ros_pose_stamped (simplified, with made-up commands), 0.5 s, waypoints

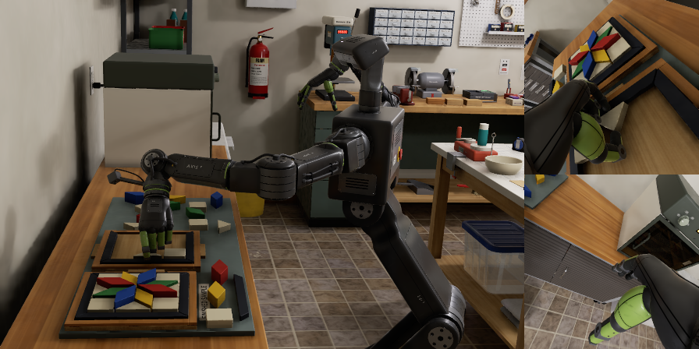R 250 -320 261, -1 0 -100, 97 26 -1, 96, tips 15 -12 123, 21 106 124, 4 106 125, -13 107 122, -28 104 102. L 401 637 28, -1 2 -100, 40 -91 -3, 22, tips 17 -21 107, 17 -71 107, 6 -45 64, -10 -42 57, -22 -41 52. Base. Camera -286 1931 615, 30 -92 -25, -95 -32 4
right_pose: {position: {x: 0.2496, y: -0.3202, z: 0.2607}, orientation: {x: -0.608, y: -0.794, z: 0.003, w: 0.004}}
right_gripper: {position: 0.0960}
right_thumb: {thumb_x: 0.0150, thumb_y: -0.0121, thumb_z: 0.1231}
right_index: {index_x: 0.0211, index_y: 0.1057, index_z: 0.1242}
right_middle: {middle_x: 0.0040, middle_y: 0.1063, middle_z: 0.1253}
right_ring: {ring_x: -0.0125, ring_y: 0.1067, ring_z: 0.1216}
right_little: {little_x: -0.0281, little_y: 0.1044, little_z: 0.1022}
left_pose: {position: {x: 0.4008, y: 0.6367, z: 0.0277}, orientation: {x: -0.978, y: -0.206, z: 0.004, w: 0.012}}
left_gripper: {position: 0.0222}
left_thumb: {thumb_x: 0.0170, thumb_y: -0.0207, thumb_z: 0.1067}
left_index: {index_x: 0.0171, index_y: -0.0712, index_z: 0.1074}
left_middle: {middle_x: 0.0063, middle_y: -0.0445, middle_z: 0.0644}
left_ring: {ring_x: -0.0105, ring_y: -0.0423, ring_z: 0.0573}
left_little: {little_x: -0.0216, little_y: -0.0407, little_z: 0.0522}
base: {forward: 0.0000, left: 0.0000, turn_left: 0.000}

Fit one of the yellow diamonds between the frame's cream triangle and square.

right_pose: {position: {x: 0.2498, y: -0.3201, z: 0.2607}, orientation: {x: -0.609, y: -0.793, z: 0.002, w: 0.000}}
right_thumb: {thumb_x: 0.0149, thumb_y: -0.0120, thumb_z: 0.1231}
left_pose: {position: {x: 0.3677, y: 0.6552, z: 0.0478}, orientation: {x: -0.990, y: -0.140, z: 0.005, w: 0.012}}
left_gripper: {position: 0.0227}
left_thumb: {thumb_x: 0.0169, thumb_y: -0.0217, thumb_z: 0.1066}
left_index: {index_x: 0.0171, index_y: -0.0728, index_z: 0.1082}
left_middle: {middle_x: 0.0063, middle_y: -0.0440, middle_z: 0.0723}
left_ring: {ring_x: -0.0104, ring_y: -0.0403, ring_z: 0.0638}
left_little: {little_x: -0.0217, little_y: -0.0397, little_z: 0.0577}
base: {forward: 0.0003, left: 0.0002, turn_left: 0.000}
